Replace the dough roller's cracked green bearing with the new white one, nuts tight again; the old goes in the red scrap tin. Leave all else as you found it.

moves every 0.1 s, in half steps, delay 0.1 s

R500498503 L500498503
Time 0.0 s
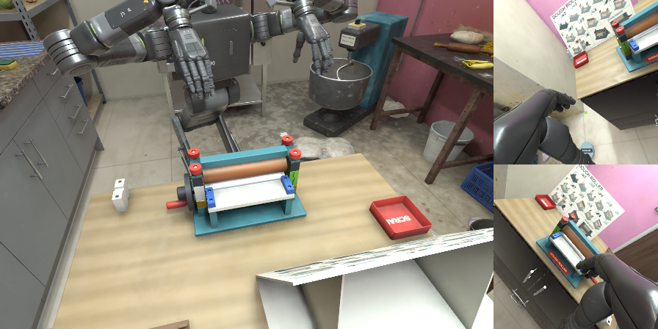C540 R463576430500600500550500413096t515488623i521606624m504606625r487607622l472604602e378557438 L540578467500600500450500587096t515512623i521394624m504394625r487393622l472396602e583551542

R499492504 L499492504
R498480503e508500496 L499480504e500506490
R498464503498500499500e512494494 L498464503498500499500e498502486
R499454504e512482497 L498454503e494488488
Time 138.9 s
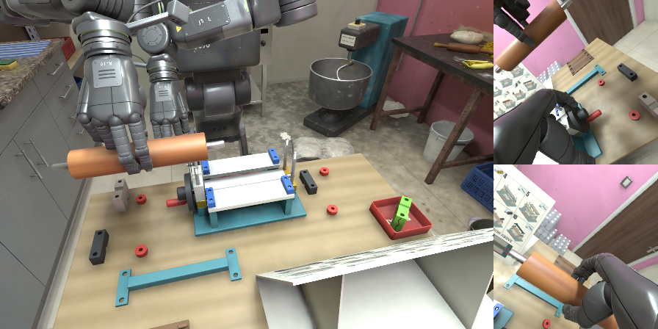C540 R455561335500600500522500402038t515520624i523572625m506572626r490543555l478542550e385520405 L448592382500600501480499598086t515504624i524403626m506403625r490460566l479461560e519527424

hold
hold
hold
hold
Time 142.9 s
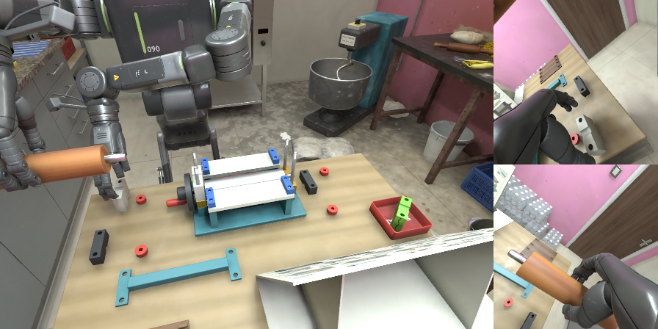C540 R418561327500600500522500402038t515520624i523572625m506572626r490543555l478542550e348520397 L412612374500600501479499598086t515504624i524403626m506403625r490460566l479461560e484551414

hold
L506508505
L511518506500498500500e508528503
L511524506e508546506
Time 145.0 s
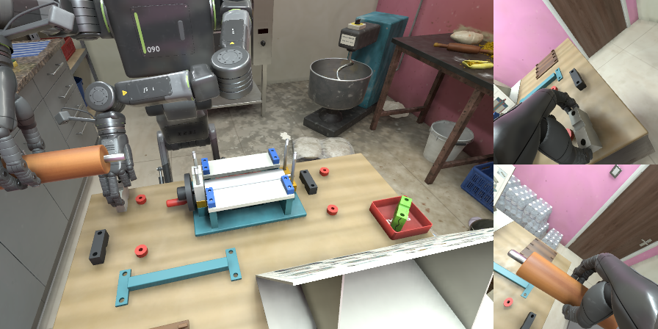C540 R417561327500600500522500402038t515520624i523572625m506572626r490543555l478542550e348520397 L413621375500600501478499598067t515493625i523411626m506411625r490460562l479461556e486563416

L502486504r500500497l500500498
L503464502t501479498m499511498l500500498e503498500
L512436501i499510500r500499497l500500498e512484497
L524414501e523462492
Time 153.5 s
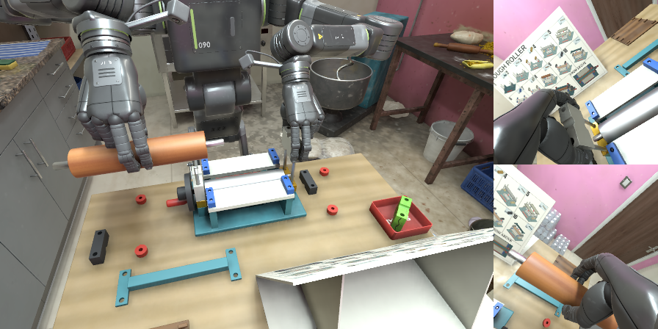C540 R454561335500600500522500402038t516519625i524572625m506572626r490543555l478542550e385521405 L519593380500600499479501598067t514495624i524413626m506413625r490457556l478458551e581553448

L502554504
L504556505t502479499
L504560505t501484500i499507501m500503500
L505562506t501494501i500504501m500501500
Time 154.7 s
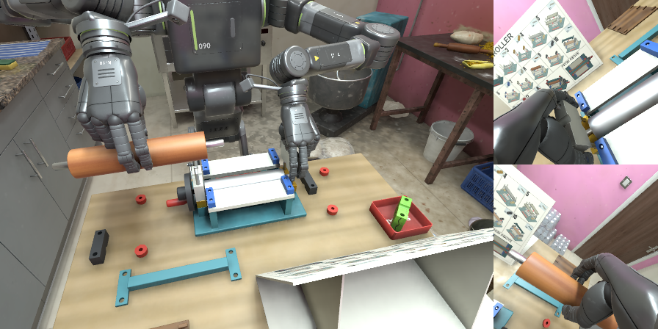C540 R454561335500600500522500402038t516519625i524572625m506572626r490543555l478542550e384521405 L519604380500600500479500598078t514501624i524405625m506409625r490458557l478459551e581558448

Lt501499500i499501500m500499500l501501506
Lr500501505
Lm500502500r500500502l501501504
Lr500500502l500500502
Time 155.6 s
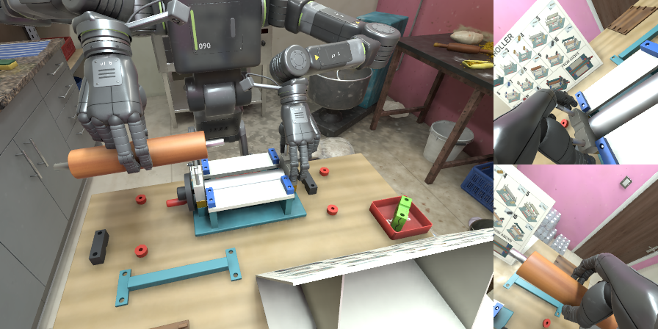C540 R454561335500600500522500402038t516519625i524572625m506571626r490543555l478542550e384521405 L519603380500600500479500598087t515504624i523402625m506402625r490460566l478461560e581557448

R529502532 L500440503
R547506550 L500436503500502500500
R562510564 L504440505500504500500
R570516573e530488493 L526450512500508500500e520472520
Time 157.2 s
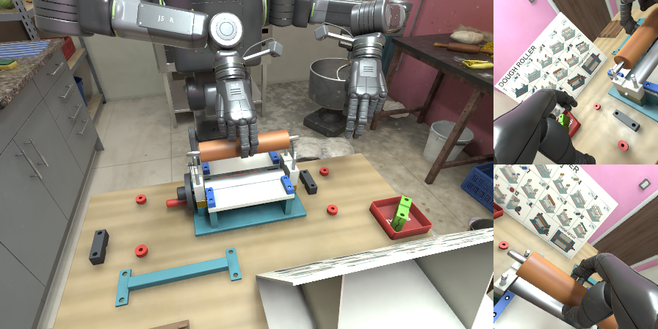C540 R492587374500600500521500402038t515519625i524571625m506571626r490543555l478542550e408524399 L554584393500600500514500599087t515504624i523402625m506402625r490460566l479461560e601548481

L500496503
hold
hold
hold
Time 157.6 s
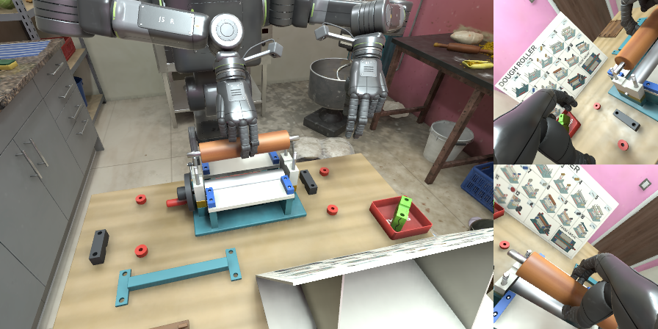C540 R493587375500600500522500402038t515519625i524571625m506571626r490543555l478542550e408524399 L554584393500600500514500599087t515504624i523402625m506402625r490460566l479461560e601548482

R494494501 L494498501
R494494501
hold
hold
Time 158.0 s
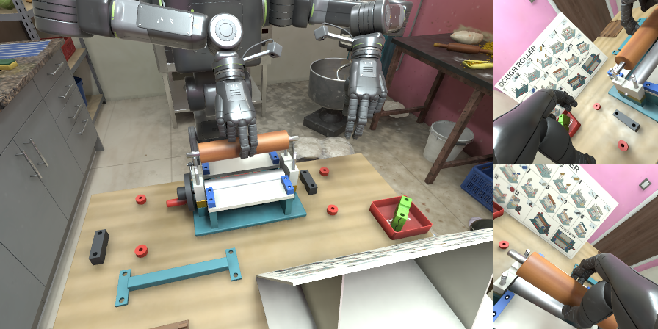C540 R492587374500600500522500402038t515519625i524571625m506571626r490543555l478542550e408524399 L554584393500600500513500599087t515504624i523402625m506402625r490460566l479461560e601548481

R498514499
R498534499
R497544500
R497544500e506524495
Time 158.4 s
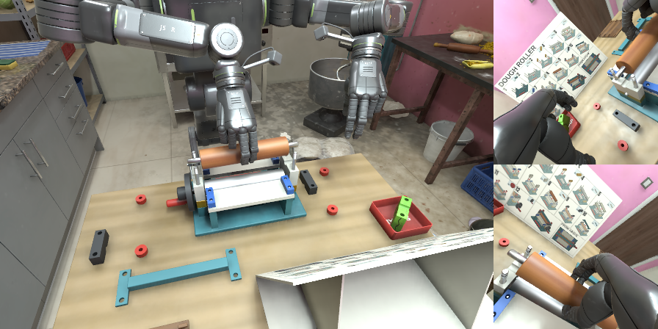C540 R492592374500600500522500402038t515519625i524571625m506571626r490543555l478542550e408526398 L554584393500600500513500599087t515504624i523402625m506402625r490460566l479461560e601548481

R497538500e505516496
R498528503e502516497
R498520503e504510498
R498518503t501520496i499490498m500490497
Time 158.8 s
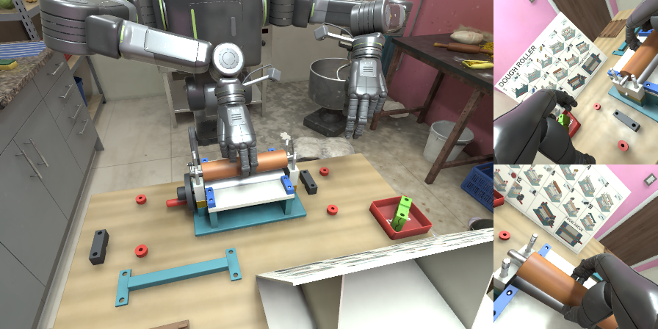C540 R492601374500600500522500402038t515519625i524571625m506571626r490543555l478542550e410531397 L554584393500600500513500599087t515504624i523402625m506402625r490460566l479461560e601548481

Rt500507499i500497499m500497499
R496500502t500499500i500501500m500501500
Rt500499500i500501500m500501500
Rt500499500i500502500m500502500
Rt500498500i500502500m500502500
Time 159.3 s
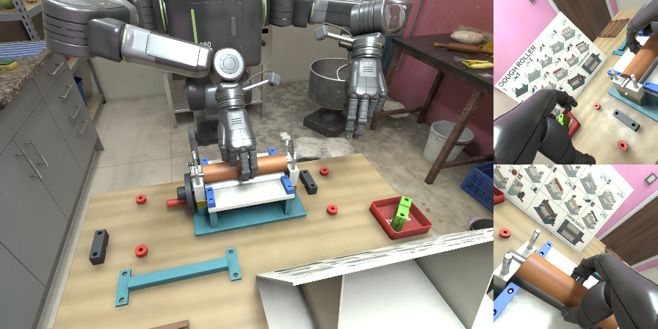C540 R492603374500600500522500402042t515517625i524573625m506573626r490543555l478542550e410532397 L554584393500600500513500599087t515504624i523402625m506402625r490460566l479461560e601548481

Rt500495500i500506500m500507500r500499502l500499501
R497498500t500492499i500510500m500510499r500497503l501497503
Ri500508500r500499505l500499504
Rt500497500r500499504l501498504
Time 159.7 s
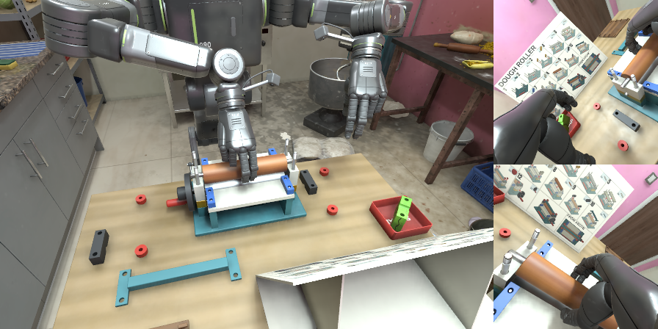C540 R492603374500600500522500402053t515512625i524580625m506580626r490541557l478541552e410532397 L554584393500600500513500599087t515504624i523402625m506402625r490460566l479461560e601548481

Rr500500506l501499505
hold
Rr500500504l500501503
Rl500500502
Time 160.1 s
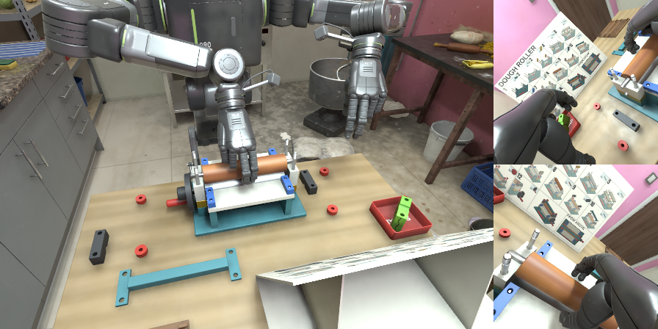C540 R492603374500600500522500402060t515509624i524584625m507584625r490540564l479539558e410532397 L554584393500600500513500599087t515504624i523402625m506402625r490460566l479461560e601548481

Rl500500501
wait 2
R499476502 L481508498500494500500
R496452502t500498500i499503501m500503501 L462522494500488500500
R493438500t500492500i499509501m500509501 L444542491500482500500
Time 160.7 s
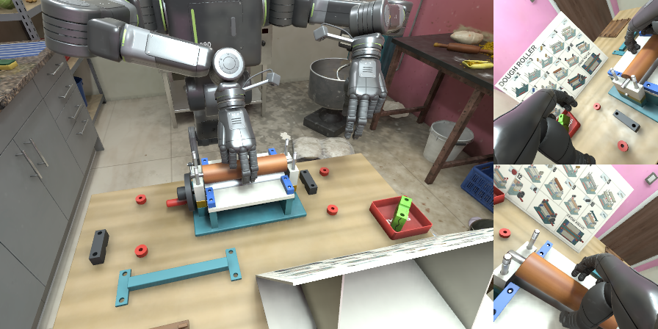C540 R492601374500600500522500402060t515509625i524584625m507584625r490540566l479539559e410531397 L552585392499600500512500599087t515504624i523402625m506402625r490460566l479461560e601548480

R485436496t500488500i500512500m500512500 L436560489498478499500
R461438486e459466512 L439576492500474497500
R432444474e432470517 L449584492500474500500
R409458464i500502500e414486521 L462586494500476500500
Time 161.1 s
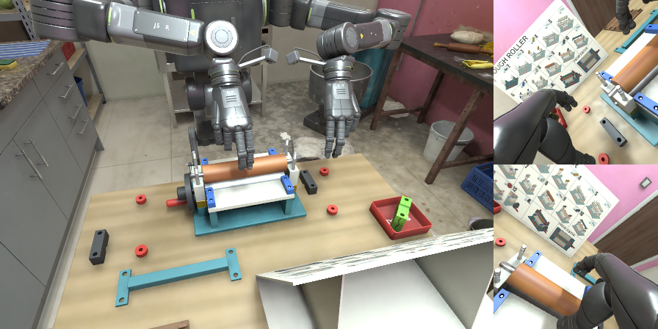C540 R489588372500600500522500402083t515498625i524596625m507596625r490540566l479539559e404525399 L541597390500600500496500600087t515504624i523402625m506402625r490460566l479461560e596554470

R396476459e405496526 L478580499500478500500
R391490456 L489562502498484499500
R391500456 L496542502498492499500
R392510457 L499520502
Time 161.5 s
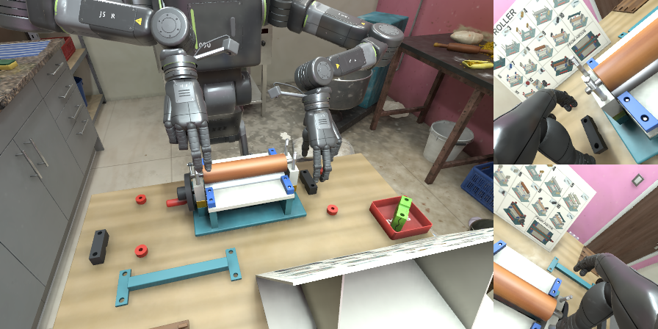C540 R467582363500600500522500402086t515496625i524598625m507597625r490540566l479539559e385523404 L535615389500600500480500598087t515504624i523402625m506402625r490460566l479461560e591563464

R394518458e425522536 L499504502500500500500
R394526458e431522538
R397530458e440524537
R398540459e452530531
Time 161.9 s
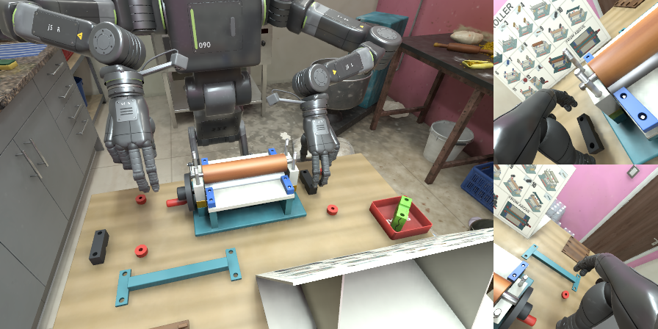C540 R444586353500600500522500402086t515496625i524598625m507597625r490540566l479539559e368528412 L535617389500600500479500598087t515504624i523402625m506402625r490460566l479461560e591565464

R404548461e458532529
R409560464e466530525
R418568469
R434580475
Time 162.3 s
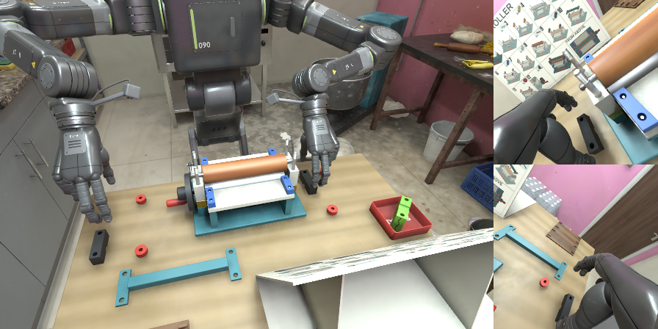C540 R423597344500600501522501402086t515496625i524598625m507597625r490540566l479539559e358535418 L535617389500600500479500598087t515504624i523402625m506402625r490460566l479461560e591564464

R455584484
R474568491
R491546498
R500522503
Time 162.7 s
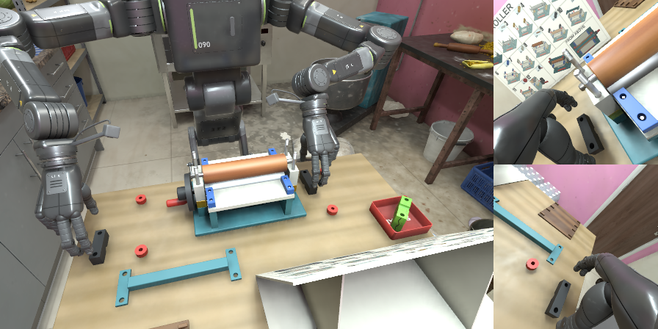C540 R412614339500600501522501402086t515496625i524598625m507597625r490540566l479539559e357542419 L535617389500600500479500598087t515504624i523402625m506402625r490460566l479461560e591564464

hold
R502496501
hold
hold
hold
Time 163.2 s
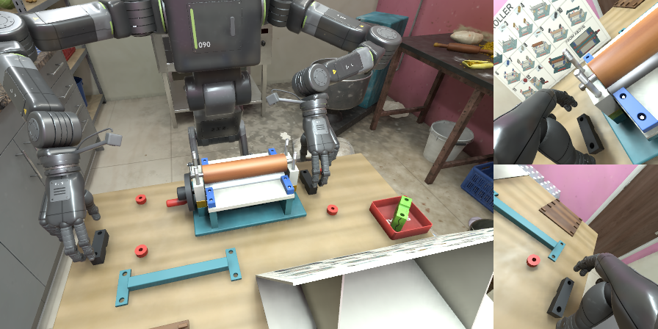C540 R412617339500600500522500402086t515496625i524598625m507597625r490540566l479539559e357543419 L535617389500600500479500598087t515504624i523402625m506402625r490460566l479461560e591564464

R503498502 L503498502
hold
R503496502 L503500502
hold
hold
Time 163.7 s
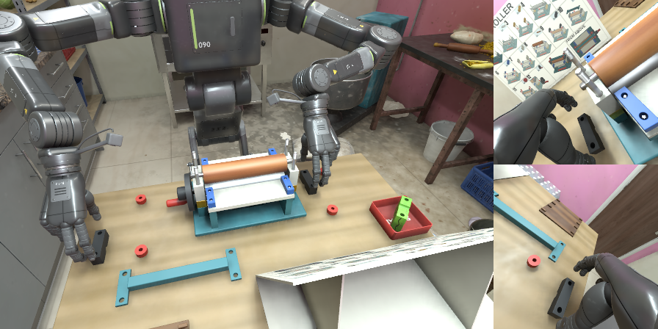C540 R413617339500600500522500402086t515496625i524598625m507597625r490540566l479539559e357543419 L535618389500600500479500598087t515504624i523402625m506402625r490460566l479461560e591564465

hold
R500510503 L500510503
R500522503e508502493 L499522502
R500528503 L499528502
R502526501 L502526501
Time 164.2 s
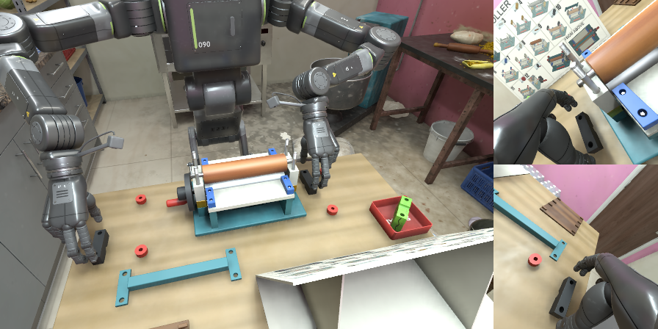C540 R413620339500600500522500402086t515496625i524598625m507597625r490540566l479539559e358544418 L535620389500600500479500598087t515504624i523402625m506402625r490460566l479461560e591565465

R500528503 L502528504
R500520503 L502520501
R500510503 L500512503
hold
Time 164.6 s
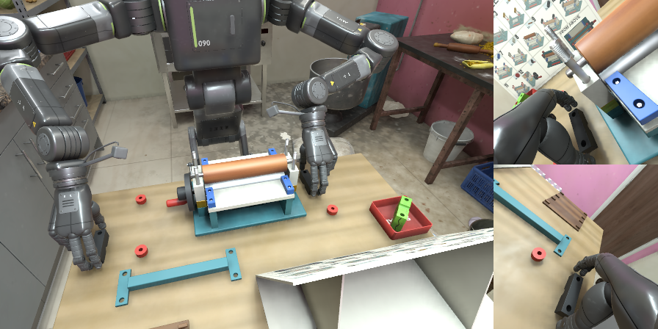C540 R413626339500600500522500402086t515496625i524598625m507597625r490540566l479539559e359546417 L535626389500600500479500598087t515504624i523402625m506402625r490460566l479461560e590568465

hold
hold
Rt500505500i500495500m500494500 Lt500492500i500508500m500506500
Rt500511500i500489500m500489500 Lt500487500i500513500m500512500
Rt500511500i500489500m500489500 Lt500493500i500507500m500512500
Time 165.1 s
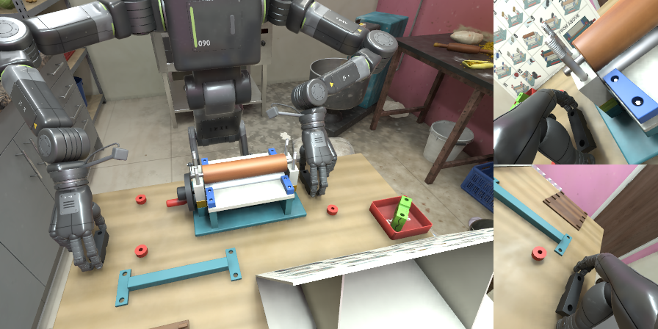C540 R413626339500600500522500402079t515499625i524594626m507593625r490540566l479539559e359546417 L535627389500600500479500598078t515500624i523407625m506406625r490460566l479461560e590568465

Rt500502500i500499500m500499500 Lt500494500i500506500m500505500
Rt500508500i500498500m500497499r500500498l500500499 Lt500494501i500504501m500501500
Rt500517500i499494500m500493499r500500497l501500497 Lt500485500i500507500m500504499r500500498l500500498
Rt501520499i499491500m500490499 Lt501478499i500510500m500508499r500500497l501500497
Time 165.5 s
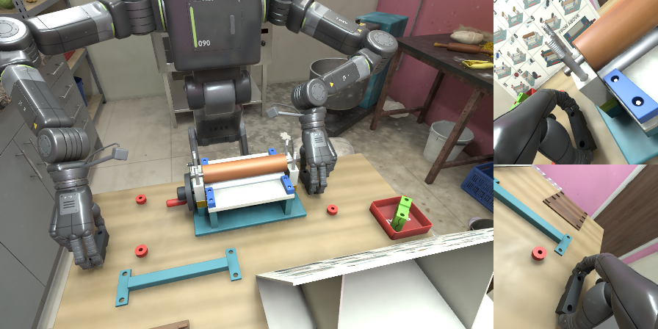C540 R413626339500600500522500402069t515505625i524589625m507589625r490540565l479539559e359546417 L535627389500600500479500598069t515496624i524412625m506412625r490460566l479461559e590568465

Rr500500497l501501497 Lt501476498i499512500m500510499r500500497
Rt501520499i499489500m499488499r500500497 Lr500500497l501499497
Rl500500498 Lr500500497
R502486501r500500497l500500498 L502484501r500500497l500500498
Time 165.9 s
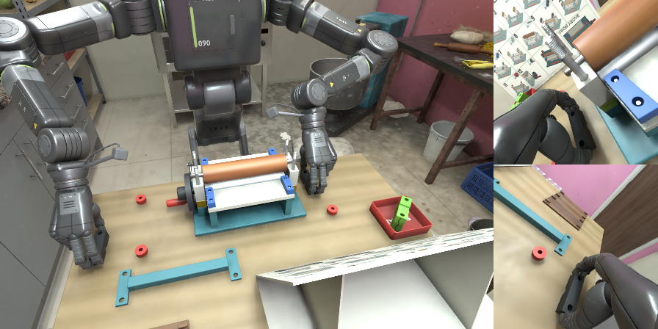C540 R413626339500600500522500402067t515506625i523588625m506588625r490540561l479540555e359546417 L535626389500600500479500598067t515494624i524412625m507412625r490460562l479460556e590568465

R503466502 L502462501r500500497l500500498
R513442510i500490500m500489499r500501497l500501498 L500432500
R528424519 L496404502t502478499r500499497l500499498
R547418528 L491386498e503448480
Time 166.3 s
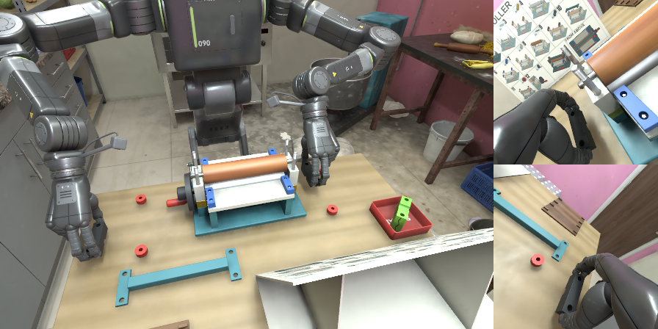C540 R415618340500600500522500402067t515506625i523588626m506588625r491541558l479540553e358544418 L535616388500600500479500598067t515494624i524412625m507412625r490460559l479460553e591565465

R562418534r499501499l500501499 L486382495
R571420538 L478380489t502478498m499510499r500499499l500499499
R574424541e522462484 L471384486
R576428542r500501499l500501499 L462398481
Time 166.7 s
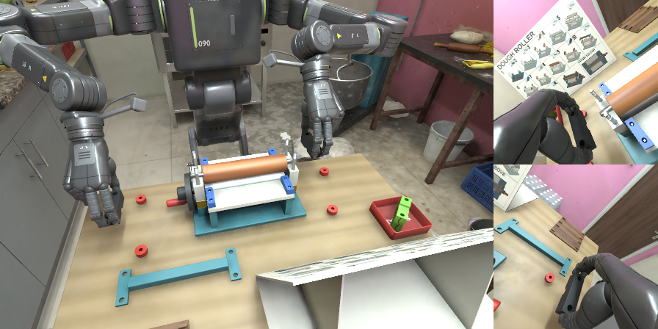C540 R428601347500600500522500402067t515506625i524588626m506588625r490542557l478541552e359538418 L531591386500600500479500598067t515494625i523412625m506412625r490459557l478459552e590554460

R576432545 L454420478r499499499
R582434547 L452454477
R584438548 L462500481e471494468
R586446549 L476530489
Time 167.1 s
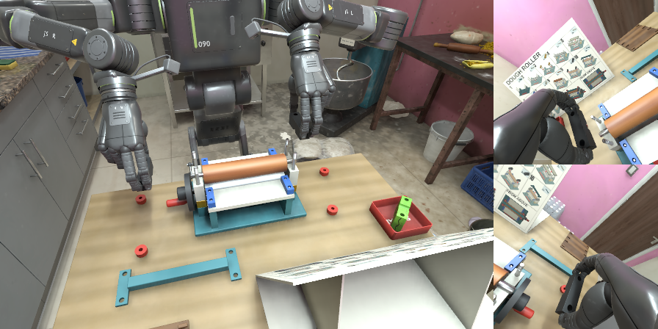C540 R445587357500600500521500402067t515506625i524588626m506588625r490543556l478542551e365531413 L522577381500600500479500598067t516494625i523412625m506412625r490458556l478458551e583547449

R587454548e559462472 L491538496
R578472543 L499530502
R559492534 L500512503
R538514523 L500502503
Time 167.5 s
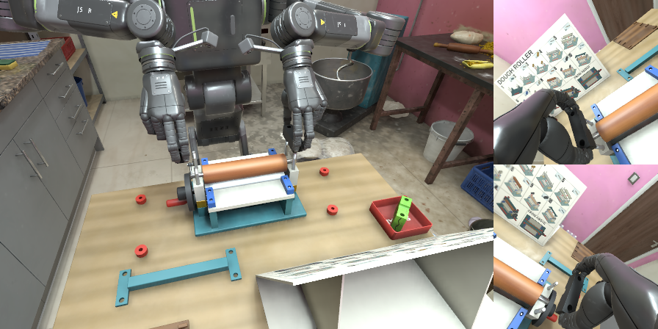C540 R462579366500600500522500402067t515506625i524588626m506588625r490543556l478542551e377523407 L520584380500600500479500598067t516494625i523412625m506412625r489458556l478458551e580550447

R516526512
R502524504
R499510502
Rt500520499
